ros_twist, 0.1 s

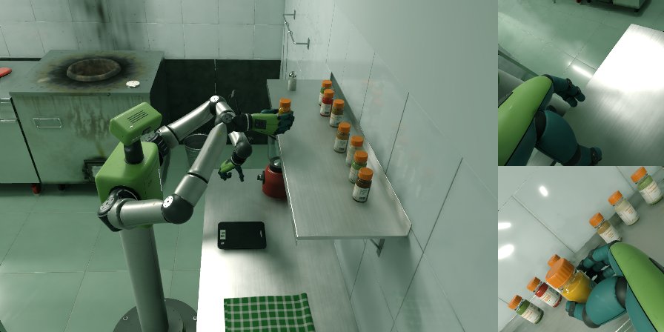R 624 33 1574, 54 84 -10, 84 -54 7, 35, tips 15 22 124, 21 72 125, 4 72 125, -13 71 121, -28 68 109. L 411 229 1102, 21 9 -97, 94 -28 18, 70, tips 15 -4 124, 23 -89 125, 6 -89 125, -10 -40 66, -22 -39 59. Camera 645 -1246 2262, -9 80 -59, 99 13 3

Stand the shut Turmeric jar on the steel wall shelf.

right_twist: {linear: {x: 0.133, y: 0.024, z: -0.019}, angular: {x: 0.00, y: 0.00, z: 0.00}}
right_gripper: {position: 0.020}
right_thumb: {thumb_x: 0.000, thumb_y: 0.000, thumb_z: 0.000}
right_index: {index_x: 0.000, index_y: 0.000, index_z: 0.000}
right_middle: {middle_x: 0.000, middle_y: 0.000, middle_z: 0.000}
right_ring: {ring_x: 0.000, ring_y: 0.000, ring_z: 0.000}
right_little: {little_x: 0.000, little_y: 0.000, little_z: 0.000}
left_twist: {linear: {x: 0.000, y: 0.000, z: 0.000}, angular: {x: 0.00, y: 0.00, z: 0.00}}
left_gripper: {position: 0.070}
left_thumb: {thumb_x: 0.000, thumb_y: 0.000, thumb_z: 0.000}
left_index: {index_x: 0.000, index_y: 0.000, index_z: 0.000}
left_middle: {middle_x: 0.000, middle_y: 0.000, middle_z: 0.000}
left_ring: {ring_x: 0.000, ring_y: 0.000, ring_z: 0.000}
left_little: {little_x: 0.000, little_y: 0.000, little_z: 0.000}
